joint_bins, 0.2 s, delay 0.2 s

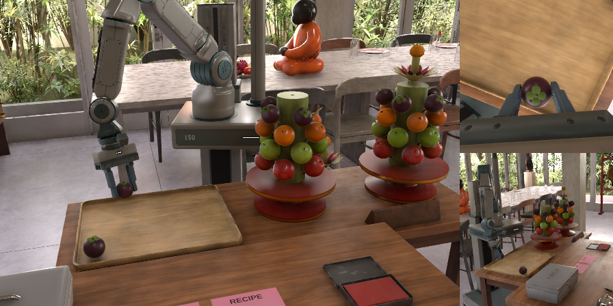R joints 37 40 1 121 44 23 -124, 443 -209 59, 20 20 -96, 71 -70 0, 47. Torso joints 513. Base. Camera 1507 182 590, -93 -8 -37, -8 100 -2

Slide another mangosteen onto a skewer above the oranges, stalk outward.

103 108 117 135 109 138 154 96 128 128 128 128
